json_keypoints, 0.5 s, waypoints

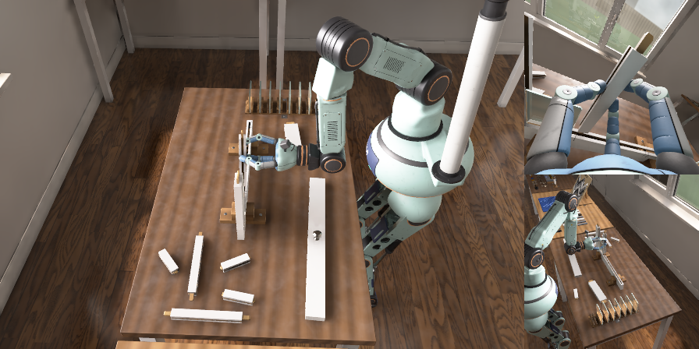R 496 175 207, 100 -2 0, -2 -100 -5, 28, tips 0 -18 146, 19 15 148, -19 15 149. Base. Camera 421 1102 1097, 2 -69 -72, -100 -3 0
{"arm": {"points": [376.1, 176.8, 207.5, 496.5, 198.7, 208.6, 495.7, 151.1, 206.1], "thumb": [0.0, -17.8, 146.1], "index": [18.5, 14.7, 148.3], "middle": [-18.9, 14.7, 149.1]}, "base": [0.0, 0.0, 0.000]}

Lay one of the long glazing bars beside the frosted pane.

{"arm": {"points": [377.1, 191.6, 209.2, 497.7, 201.5, 208.7, 496.1, 169.5, 207.6], "thumb": [0.0, -9.9, 142.7], "index": [20.8, 10.3, 148.3], "middle": [-20.9, 10.8, 149.1]}, "base": [-0.2, 0.3, 0.000]}
